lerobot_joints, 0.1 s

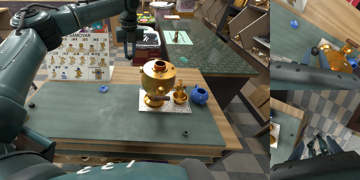R joints 135 70 -113 124 114 -99 87, 335 -288 312, -1 0 -100, -57 -82 0, 72. L joints 100 35 -92 64 95 -96 65, 584 265 256, 1 1 -100, 58 -81 -1, 24. Torso joints 480. Base. Head 23 44. Camera 105 32 542, 66 28 -70, 39 -92 0
{"right_j1.pos": 135.2, "right_j2.pos": 69.6, "right_j3.pos": -112.8, "right_j4.pos": 123.9, "right_j5.pos": 113.8, "right_j6.pos": -98.5, "right_j7.pos": 87.5, "right_grip.pos": 65, "left_j1.pos": 99.6, "left_j2.pos": 34.7, "left_j3.pos": -92.3, "left_j4.pos": 63.6, "left_j5.pos": 94.7, "left_j6.pos": -96.4, "left_j7.pos": 64.7, "left_grip.pos": 22, "t1.pos": 479.9, "forward.pos": 0.0, "left.pos": 0.0, "turn_left.pos": 0.0, "pan.pos": 23.2, "tilt.pos": 44.0}

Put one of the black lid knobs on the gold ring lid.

{"right_j1.pos": 134.9, "right_j2.pos": 69.8, "right_j3.pos": -113.0, "right_j4.pos": 124.2, "right_j5.pos": 113.4, "right_j6.pos": -98.2, "right_j7.pos": 87.5, "right_grip.pos": 65, "left_j1.pos": 101.2, "left_j2.pos": 33.1, "left_j3.pos": -91.7, "left_j4.pos": 70.0, "left_j5.pos": 96.5, "left_j6.pos": -97.7, "left_j7.pos": 90.9, "left_grip.pos": 19, "t1.pos": 482.6, "forward.pos": 0.0, "left.pos": 0.0, "turn_left.pos": 0.0, "pan.pos": 23.2, "tilt.pos": 44.0}
